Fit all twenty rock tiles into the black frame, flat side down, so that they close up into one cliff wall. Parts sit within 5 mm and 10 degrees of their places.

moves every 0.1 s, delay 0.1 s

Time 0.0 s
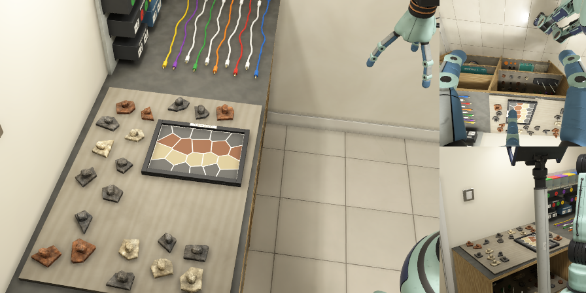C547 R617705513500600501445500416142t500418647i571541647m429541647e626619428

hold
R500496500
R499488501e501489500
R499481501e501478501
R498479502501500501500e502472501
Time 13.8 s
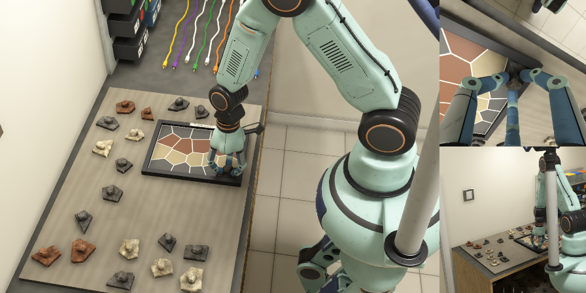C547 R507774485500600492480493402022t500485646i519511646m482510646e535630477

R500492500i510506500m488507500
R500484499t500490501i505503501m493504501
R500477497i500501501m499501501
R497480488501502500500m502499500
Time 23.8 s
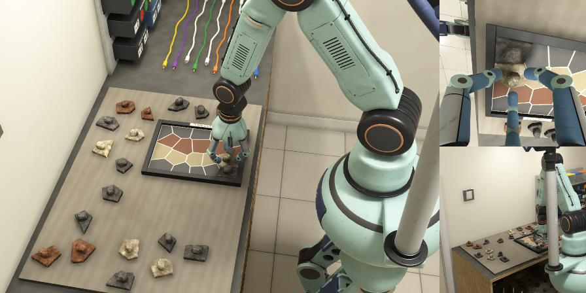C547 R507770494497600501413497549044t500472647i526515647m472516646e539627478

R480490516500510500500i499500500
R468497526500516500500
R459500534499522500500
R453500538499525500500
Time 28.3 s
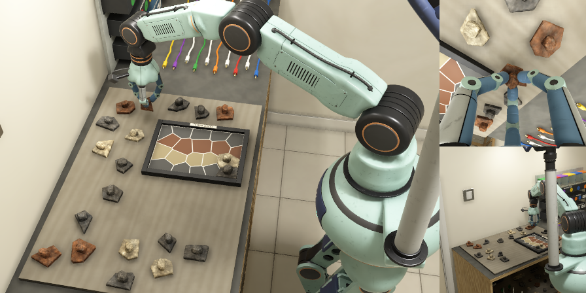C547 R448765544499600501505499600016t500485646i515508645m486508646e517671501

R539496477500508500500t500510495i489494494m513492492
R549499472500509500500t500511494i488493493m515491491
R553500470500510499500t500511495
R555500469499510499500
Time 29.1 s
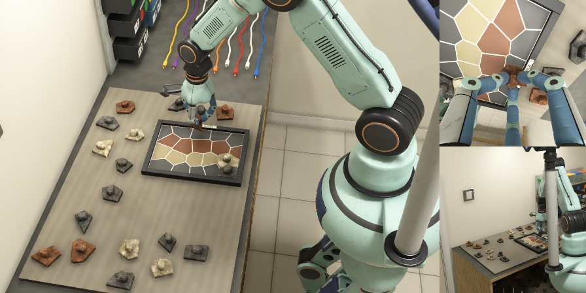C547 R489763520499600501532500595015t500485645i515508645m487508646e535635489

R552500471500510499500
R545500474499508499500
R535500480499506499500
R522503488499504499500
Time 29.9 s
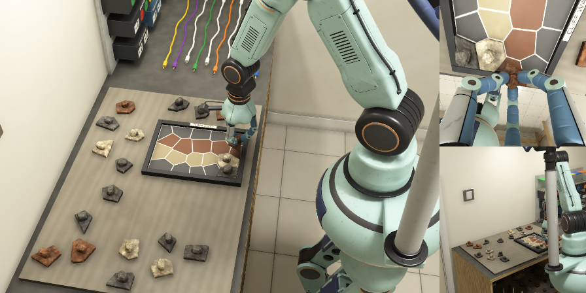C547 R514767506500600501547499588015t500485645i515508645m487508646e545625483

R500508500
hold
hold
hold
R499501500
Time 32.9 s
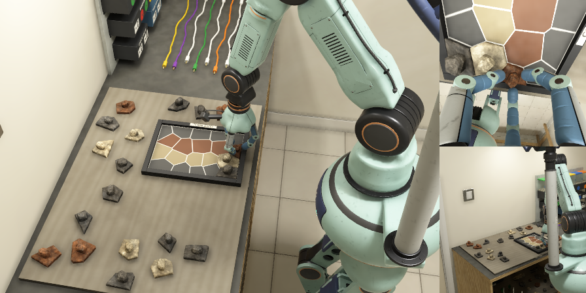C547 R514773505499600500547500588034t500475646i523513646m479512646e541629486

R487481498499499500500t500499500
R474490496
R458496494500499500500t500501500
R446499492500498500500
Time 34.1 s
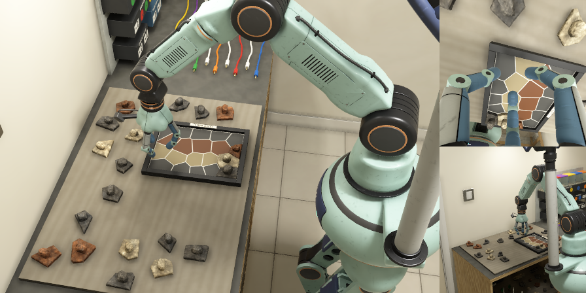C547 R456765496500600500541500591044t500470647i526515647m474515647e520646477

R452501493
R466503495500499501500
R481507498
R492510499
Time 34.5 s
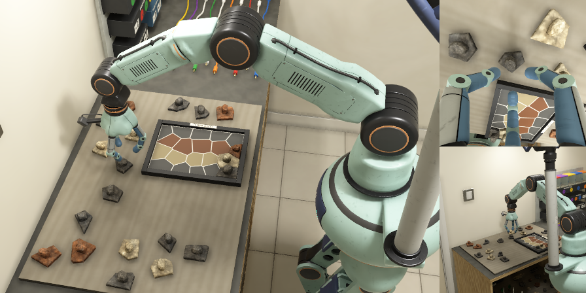C547 R436766493500600500539500592044t500470647i526515647m474515647e510662475

R498509500
R500505501
R500503501
R500501500
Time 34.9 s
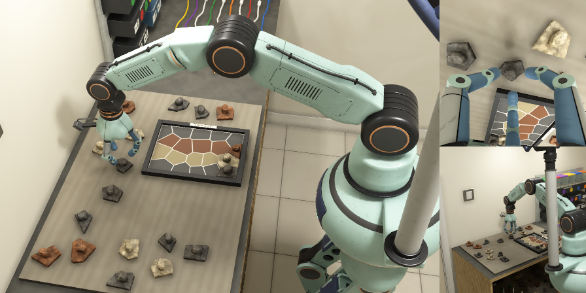C547 R434769493500600500539500592044t500470647i526515647m474515647e509666475

hold
hold
R500504499500499500500t500505500i495497500m505497500
R501509498501497500500
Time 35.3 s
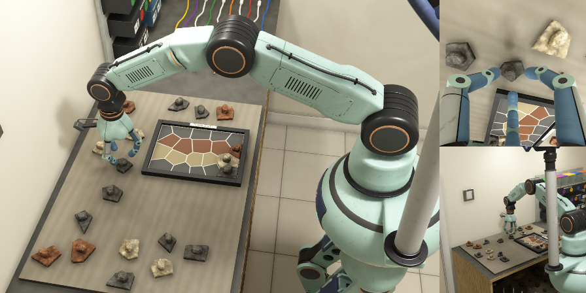C547 R433769493499600500539501592043t500470647i526515647m474515647e509666475

R501514498t500505500m505497500
R501515499500499500500t500505500i495497500m505497500
R500512500t500505500i495497500m505497500
R500507501t500505500m505497500
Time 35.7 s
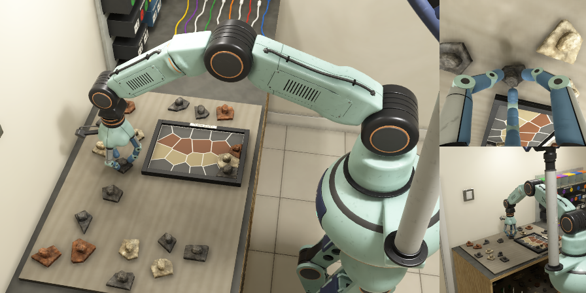C547 R434775492500600500536500593030t500477647i520512647m480512647e508669475

Rt500505500i495497500m505497500
R500500500t500501500i495497500m501499500
Ri495497500
Rt500505498i496498498m506496497
Rt500510496i490495494m513493494
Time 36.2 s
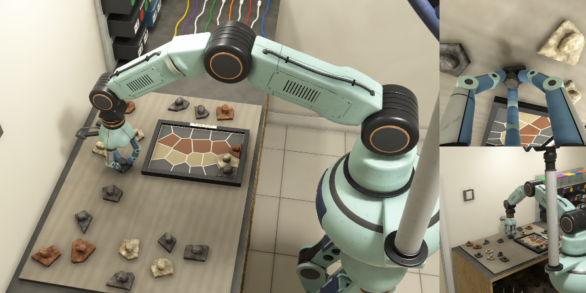C547 R434776492500600500536500593023t500479647i515509648m482510647e507670475

Rt500514494i486492491m517490491
Rt500511495i489493493m514492493
hold
Ri489493494
Ri488493494
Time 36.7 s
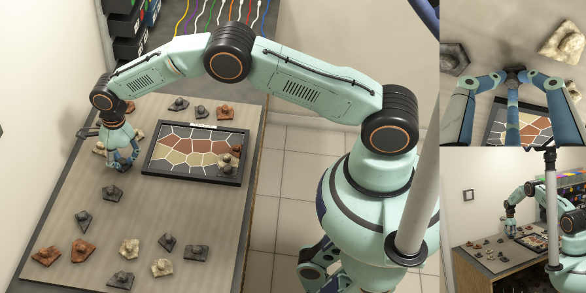C547 R434776492500600500536500593021t500481646i515509646m484510647e507670475

R500499500m514491493
R500496500t500511495i487492493m514491492
R500490500
R500479500t500512495m515491492
R501470500500499500500i486492493m515490492
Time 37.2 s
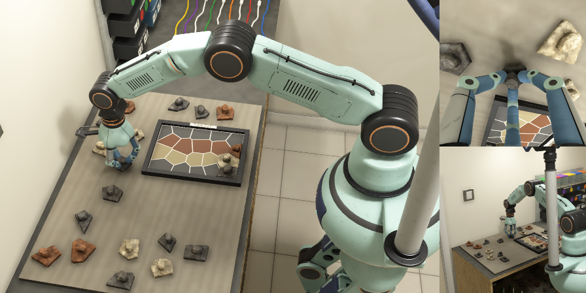C547 R434774492499600500536500593021t500481646i515509646m484510647e508668475

R505472500500494500500t500513494i485491491m516489491
R511481499500488500500t500514494i484491491m517489490
R521491499500476501500
R531497498501465501500
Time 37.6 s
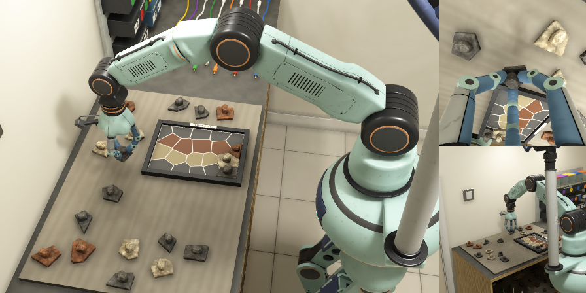C547 R436764492499600500528500596020t500481647i515509646m484509647e511660474

R538499498501458501500
R541500498501454501500
R541500498502453500500
R541500498502453500500
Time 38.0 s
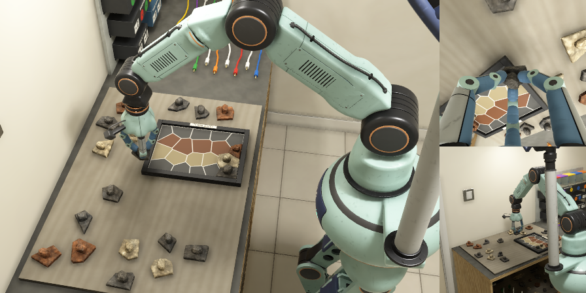C547 R451763491496600501468498595020t500481647i515509646m484509647e520646474

R542499497502452500500
R541499498502453500500
R541500498503453499500
R541500497503453499500
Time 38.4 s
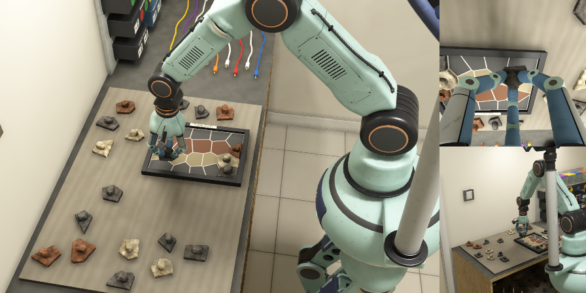C547 R469763490494600502414494551020t500481647i515509646m484509647e529635473

R541500497503452499500
R540500498503455500500
R535500499503460500500
R528500498503467499500
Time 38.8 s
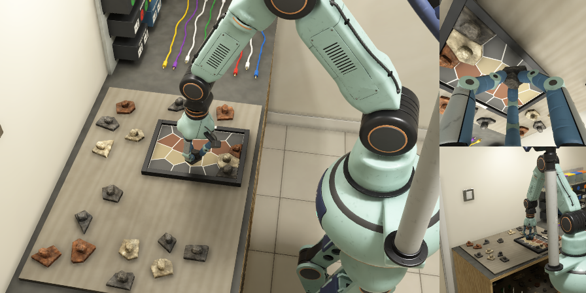C547 R487763489493600503402493483020t500481647i515509646m484509647e537627472

R517503499502479499500
R508506500501490499500
R502511500
R501515500
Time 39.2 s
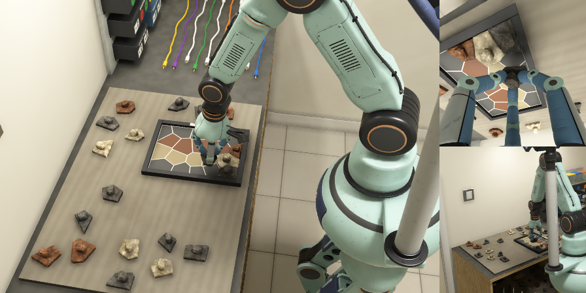C547 R495764489492600503413495451020t500481647i515509646m484509647e540625472

R500513500
R500508500
R500504500
hold
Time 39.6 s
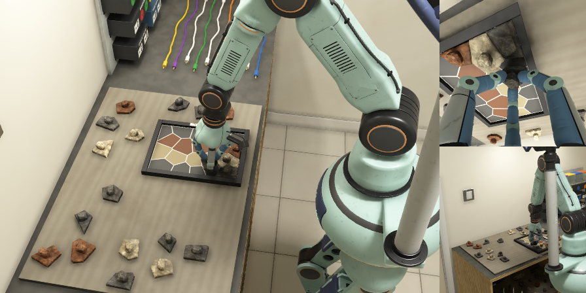C547 R496769489493600503413496451020t500481647i515509646m484509647e536628473

hold
hold
R501500500
R502502499502500501500
R502504499
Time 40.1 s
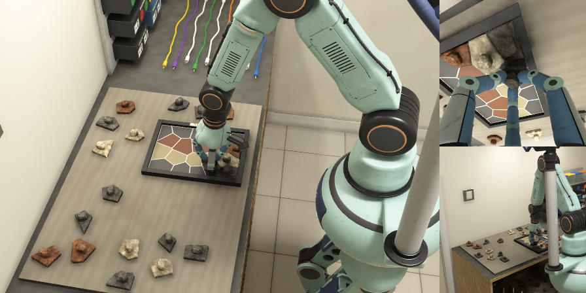C547 R496770489493600504413496451020t500481647i515509646m484509647e536629474

R501505499501500501500
R500505500
R500505500
R501505499
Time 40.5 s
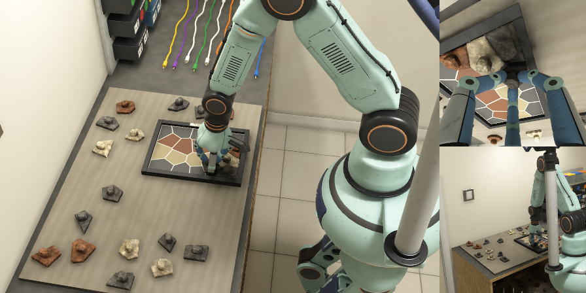C547 R496772488491599506413495451020t500481647i515509646m484509647e535630473

R502504498
R503503498
R502502498
R501501499
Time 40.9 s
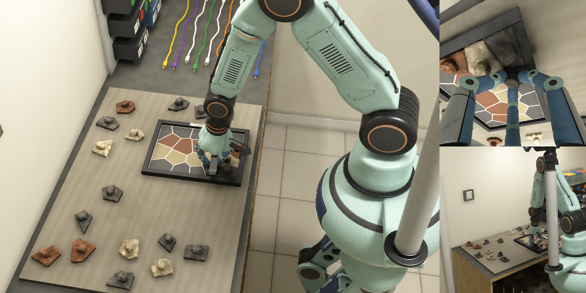C547 R497774488491599506413495451020t500481647i515509646m484509647e533631473

Ri485490491m516488490
hold
hold
R500501500t500507497i492495496m509494496
R500502500t500501500i499500500m501500500
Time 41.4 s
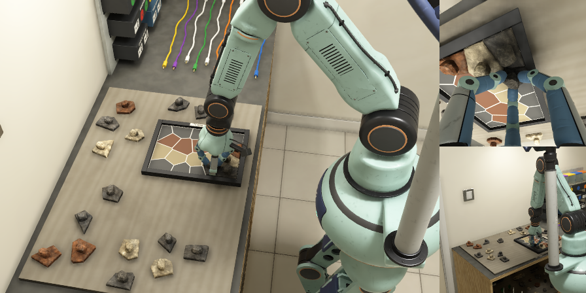C547 R497774488491599506413495451020t500481647i515509646m484509647e533631473

Rt500498500i502501500m498501500
R500501500t500496500i504502500m497502499
R500497500t500489499i510505500m491505499
R500492500t500487500i513507501m490505499
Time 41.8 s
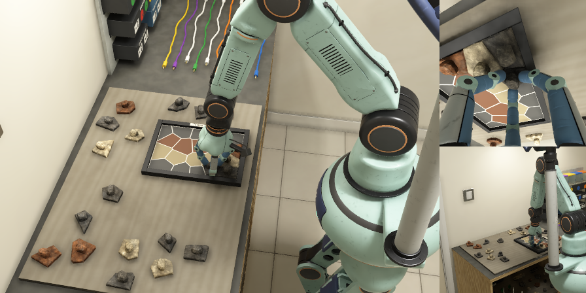C547 R497774488492599505413495451026t500479647i517510646m481511647e533631473

R500483499t500491500i509505501m492504500
R500478497t500498500i504502500m497501500
R496482490500502500500
R490490479499505499500m501500500
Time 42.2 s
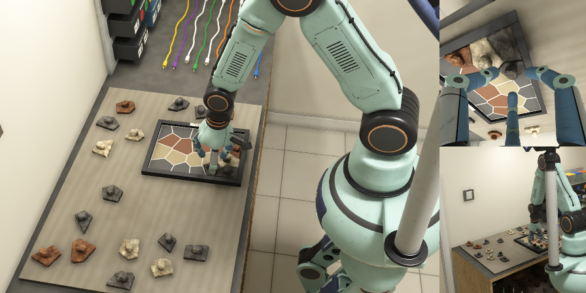C547 R497767486491599506413495452046t500468646i527515647m473515647e538627472

R483496465498507498500t500501500m501500500
R478499454498510498500
R476501448498511498500
R475501446498511499500
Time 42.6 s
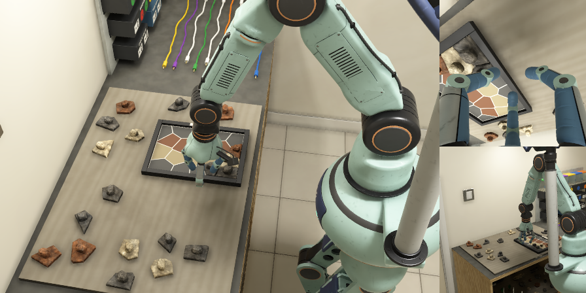C547 R489765470495600504407497463045t500470646i526515646m474515646e536626464

R475500446498512499500
R475500445497512498500
R475500447497511498500
R477500450498511499500
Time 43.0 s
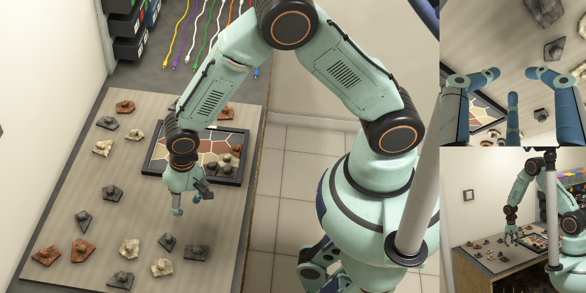C547 R478765446498600502402498480044t500470646i526515646m474515646e531631452

R482501460498509499500
R487503472498506499500
R493507486499503500500
R498511495
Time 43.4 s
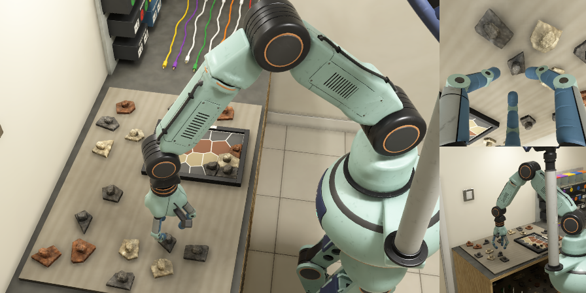C547 R471766430500600501400500491044t500470646i526515646m474515646e526636443

R499509499
R500506500
R500503500
hold
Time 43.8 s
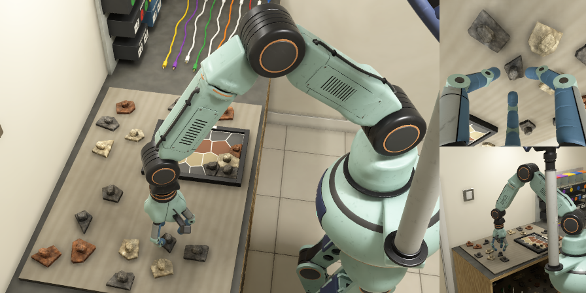C547 R471769430500600501400500492044t500470646i526515646m474515646e524639442

hold
hold
R500504499500501500500t500504500i496498500m504498500
R499508498499501500500
R499513498499501500500t500504500m504497500
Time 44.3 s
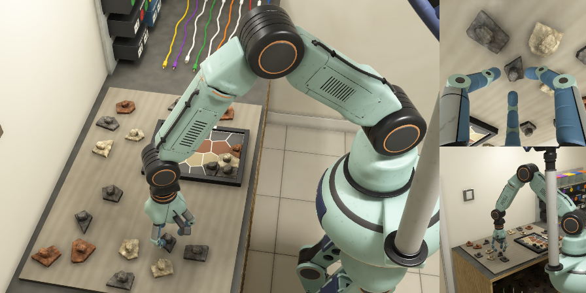C547 R471771429499600500400500493041t500471646i525514646m475515647e524639442

R500515499t500504500i496498500m504497500
R500511500t500504500m504497500
R500506500t500504500i496498500m504498500
Rt500504500i496498500m504498500
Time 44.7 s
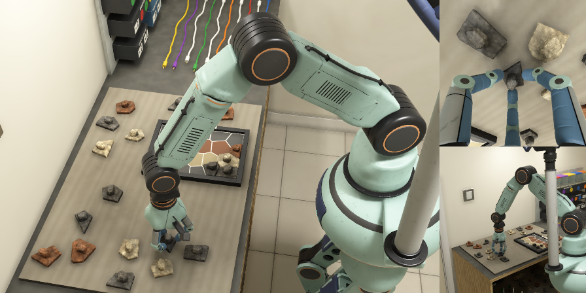C547 R470776429499600500400499493031t500476646i521512646m480511647e521643442

Rt500504500m504498500
Rt500504500i496498500m504498500
Rt500504500i496498500m504497500
Rt500504500i496498500m505497500
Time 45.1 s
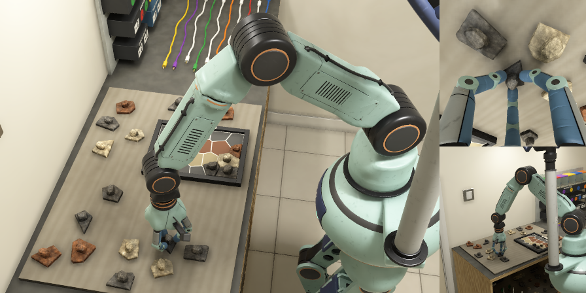C547 R470776429499600500400499493022t500481646i517510646m484509647e521643442

Rt500504500i496498500m502499500
Rt500499500i499499500m500500499
Rt500504498i494496497m507496496
Rt500509496i489493494m513492493
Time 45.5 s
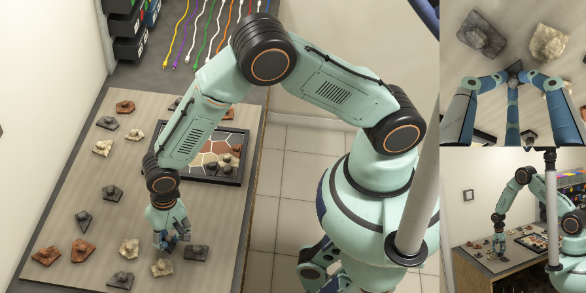C547 R470776429499600500400499493019t500482647i515509647m485509647e521643442

Rt500510496
Rt500509496m511494495
R500496500i489494494m509494495
R500490500
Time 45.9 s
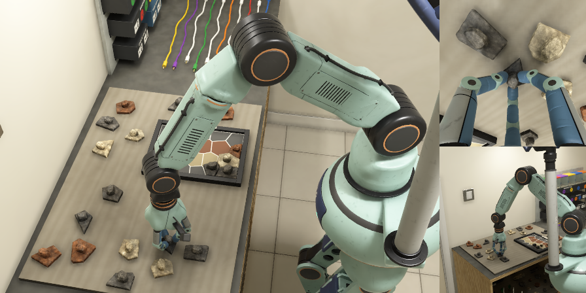C547 R470776429499600500400499493015t500484646i514508646m488507646e521643442

R500480500
R501472501
R502473506500498500500
R503480513500496500500t500510495i488493493m511493494
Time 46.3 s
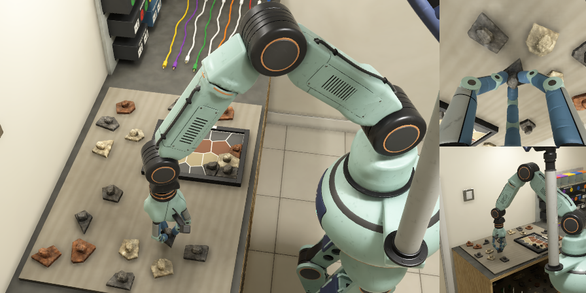C547 R471767429499600500400499493015t500484646i514508646m487507646e525638442

R506490527500492500500t500511494i486492492m513492493
R510497541500488500500t500512494i485491491m514491492
R513500551500485499500
R514500556500483499500
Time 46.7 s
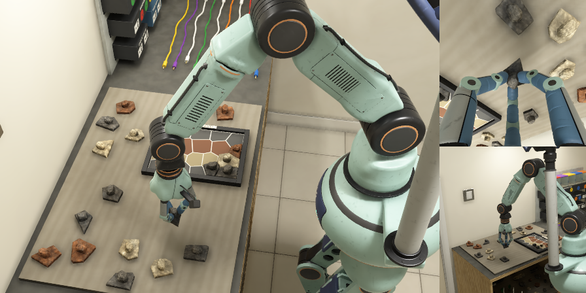C547 R474763443499600499402499479015t500484646i514508646m488507646e529633449

R514500557500482500500
R514500558500482500500
R514500558501482500500
R514500555501483500500
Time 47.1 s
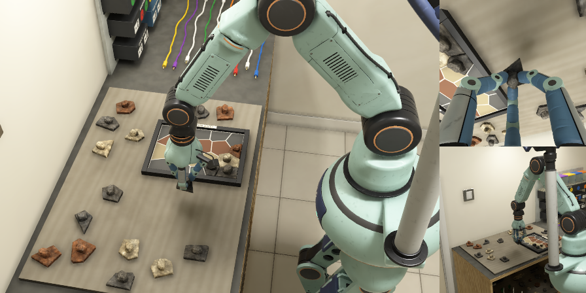C547 R480763468500600499411499454015t500484646i514508646m488507646e532630462

R512500547501485500500
R509500535501489500500
R505503521501493500500
R502507509500497500500t500510495i487493493m511493494
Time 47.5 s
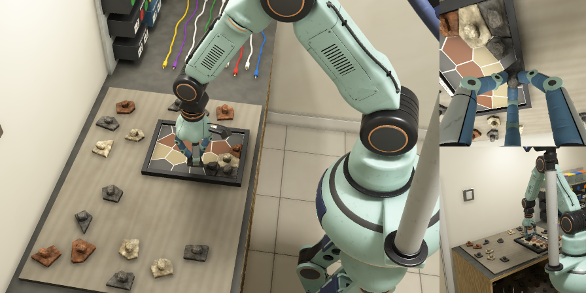C547 R485763487499600499422499437015t500484646i514508646m488507646e534630472

R500512503t500508496i489494494m508494495
R500515500
R500513499
R500508499
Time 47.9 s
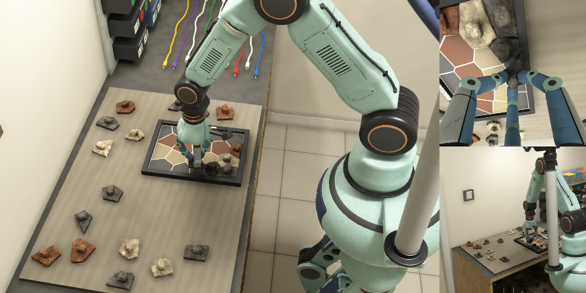C547 R486769488500600499423499436015t500484646i514508646m487507646e532632474

hold
hold
hold
R500501501501501500500
R500503501502502500500
